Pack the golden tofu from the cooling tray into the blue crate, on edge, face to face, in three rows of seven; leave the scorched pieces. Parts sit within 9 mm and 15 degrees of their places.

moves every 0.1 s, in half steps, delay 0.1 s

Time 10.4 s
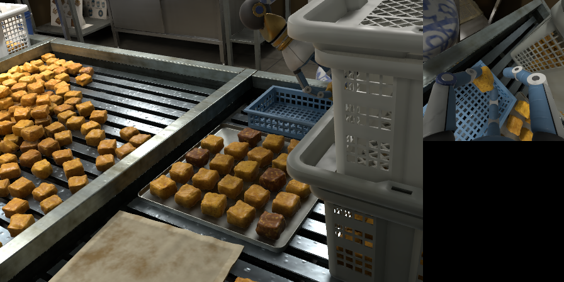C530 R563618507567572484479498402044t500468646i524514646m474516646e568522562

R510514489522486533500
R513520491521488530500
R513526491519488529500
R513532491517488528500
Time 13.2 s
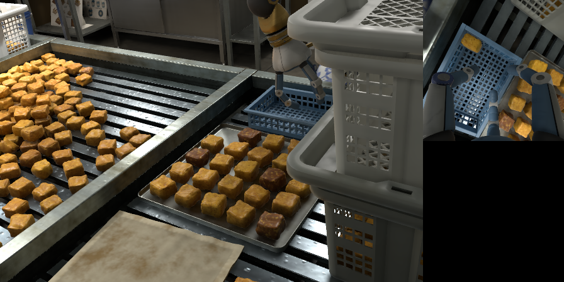C530 R541622499536591480437507422058t500463646i532518647m468519646e570522559

R413500487485552508500
R413500487486552511500
R415500488487552514500
R415502488486552515500
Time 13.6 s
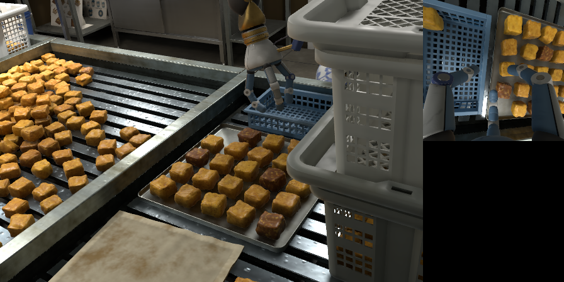C530 R521622496517590460412495452058t500463646i532518647m468519646e567523561

R417502489488552516500
R417508487490552517500
R421516484491550518500
R426522487494546517500
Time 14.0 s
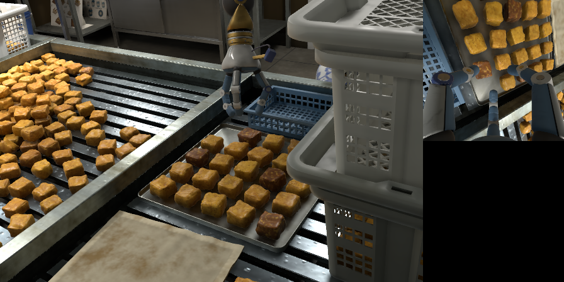C530 R501625493489587452402482490058t500463646i532518647m468519646e565524560

R434526486495542515500
R448524488496534513500
R464518492497524512500
R483508494499512506500
